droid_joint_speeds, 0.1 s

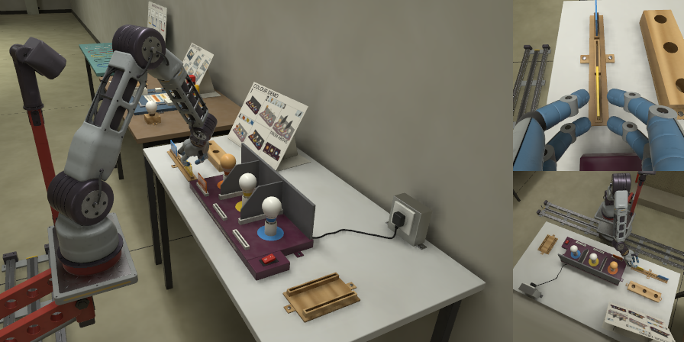R joints -27 29 119 75 37 -38, 719 377 96, 0 65 -76, 100 0 0, 19, tips 19 -17 146, 18 18 146, -18 18 146, -18 -17 146. Torso joints 371. Camera 277 -1055 807, 40 79 -46, 90 -44 2

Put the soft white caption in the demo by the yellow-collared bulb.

[-0.13, 0.21, -0.07, 0.28, -0.09, -0.20, 0.85, 0.000, 0.000, 0.000, 0.000, 0.000, 0.000, 0.000, 0.000, 0.000, 0.000, 0.000, 0.000, 0.000]
